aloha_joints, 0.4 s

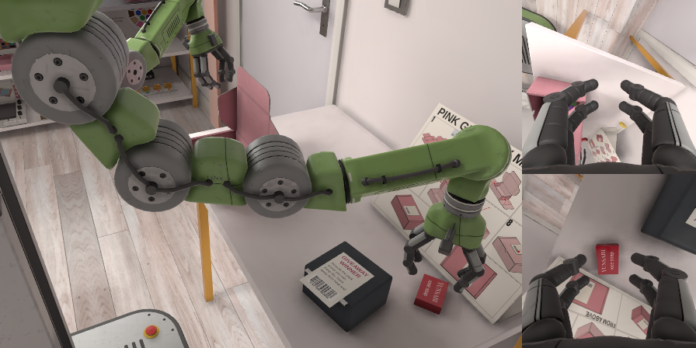R joints 22 28 41 33 134 128 -11, 597 -402 825, 0 0 -100, -56 83 0, 63, tips 19 -40 146, 18 40 146, -18 40 146, -18 -40 146. L joints 37 -3 68 53 87 -151 -123, 498 393 891, 24 -29 -93, 92 37 13, 31, tips 18 24 146, 18 -23 147, -18 -24 146, -18 24 146. Torso joints 638. Base. Camera 47 -761 1434, 37 73 -58, 89 -45 2
[0.648, -0.058, 1.182, 0.926, 1.527, -2.640, -2.141, 0.25, 0.018, 0.024, 0.146, 0.018, -0.023, 0.147, -0.018, -0.024, 0.146, -0.018, 0.024, 0.146, 0.380, 0.490, 0.713, 0.578, 2.347, 2.231, -0.197, 0.50, 0.019, -0.040, 0.146, 0.018, 0.040, 0.146, -0.018, 0.040, 0.146, -0.018, -0.040, 0.146, 0.638, 0.000, 0.000, 0.000]

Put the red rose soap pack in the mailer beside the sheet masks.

[0.647, -0.057, 1.181, 0.926, 1.526, -2.640, -2.141, 0.25, 0.018, 0.023, 0.147, 0.018, -0.024, 0.147, -0.018, -0.025, 0.146, -0.018, 0.024, 0.146, 0.373, 0.513, 0.659, 0.580, 2.376, 2.184, -0.160, 0.50, 0.019, -0.040, 0.146, 0.018, 0.040, 0.146, -0.018, 0.040, 0.147, -0.018, -0.039, 0.146, 0.638, 0.000, 0.000, 0.000]
